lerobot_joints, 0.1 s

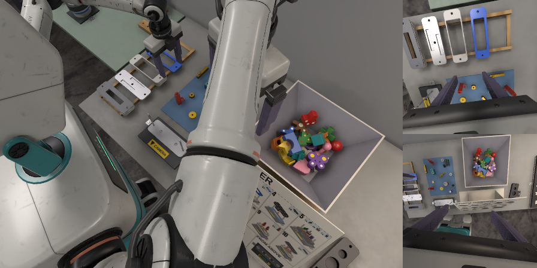R joints 151 15 -125 73 -32 99 -136, 427 -110 455, 0 0 -100, 0 -100 0, 128. L joints 113 56 -122 101 -79 75 -38, 461 318 120, -1 -1 -100, 97 22 -1, 76. Torso joints 364. Base. Camera 235 -312 900, 19 38 -90, 83 -56 -7
{"right_j1.pos": 151.2, "right_j2.pos": 14.9, "right_j3.pos": -125.2, "right_j4.pos": 73.0, "right_j5.pos": -32.0, "right_j6.pos": 99.0, "right_j7.pos": -136.4, "right_grip.pos": 100, "left_j1.pos": 112.6, "left_j2.pos": 56.4, "left_j3.pos": -121.8, "left_j4.pos": 100.6, "left_j5.pos": -79.3, "left_j6.pos": 75.4, "left_j7.pos": -37.8, "left_grip.pos": 59, "t1.pos": 364.2, "forward.pos": 0.0, "left.pos": 0.0, "turn_left.pos": 0.0}

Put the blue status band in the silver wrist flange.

{"right_j1.pos": 151.2, "right_j2.pos": 14.9, "right_j3.pos": -125.2, "right_j4.pos": 73.0, "right_j5.pos": -32.0, "right_j6.pos": 99.1, "right_j7.pos": -136.4, "right_grip.pos": 100, "left_j1.pos": 111.4, "left_j2.pos": 59.6, "left_j3.pos": -121.7, "left_j4.pos": 94.2, "left_j5.pos": -79.8, "left_j6.pos": 76.8, "left_j7.pos": -46.3, "left_grip.pos": 59, "t1.pos": 364.3, "forward.pos": 0.1, "left.pos": 0.0, "turn_left.pos": 0.0}
